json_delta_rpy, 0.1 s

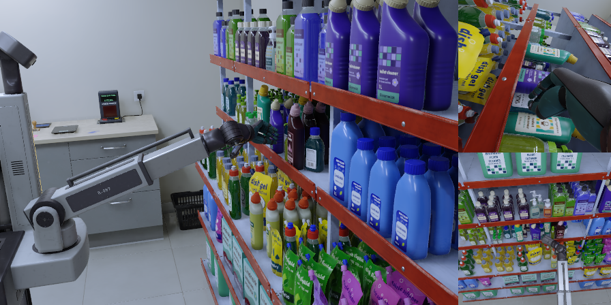R 869 43 391, 90 -1 -44, 14 96 25, 0, tips 15 43 121, 21 59 122, 4 53 122, -12 56 119, -28 57 108. Base. Camera 328 -1575 832, 21 94 -27, 97 -23 -4

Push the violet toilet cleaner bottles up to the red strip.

{"arm": {"position": {"x": -1.6, "y": 1.3, "z": 0.4}, "rotation": {"roll": -0.9, "pitch": -0.1, "yaw": 0.1}, "grip": 0.08, "thumb": {"thumb_x": 0.1, "thumb_y": -2.9, "thumb_z": 0.1}, "index": {"index_x": -0.1, "index_y": 3.6, "index_z": 0.7}, "middle": {"middle_x": 0.0, "middle_y": 4.0, "middle_z": -0.7}, "ring": {"ring_x": 0.0, "ring_y": 3.5, "ring_z": 0.0}, "little": {"little_x": -0.1, "little_y": 3.4, "little_z": -0.5}}}
